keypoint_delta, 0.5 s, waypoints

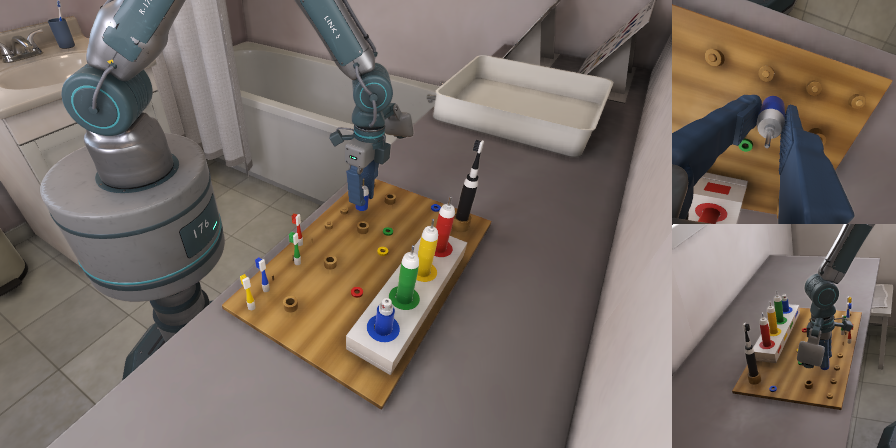R 68 555 754, 0 100 0, 56 0 83, 27. Camera 616, 0 65 76, 100 0 0

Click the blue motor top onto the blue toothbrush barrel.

R507401336518500526488499482
